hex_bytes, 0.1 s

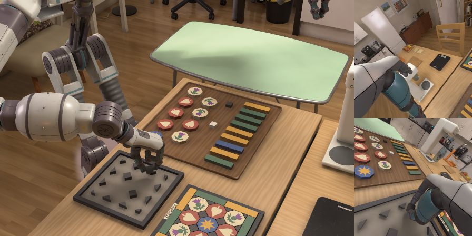R -104 1072 1192, 0 100 0, 98 0 20, 7, tips 21 38 153, 23 77 155, 9 55 79. L 370 636 1437, 0 100 0, -65 0 76, 119, tips 22 14 152, 30 -130 154, 6 -130 154. Camera 1135, -1 59 80, 100 1 0

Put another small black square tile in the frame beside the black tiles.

7B87968227F68067B4FFF800800800800800800800800800800800800800800800000800800800800800800800800800
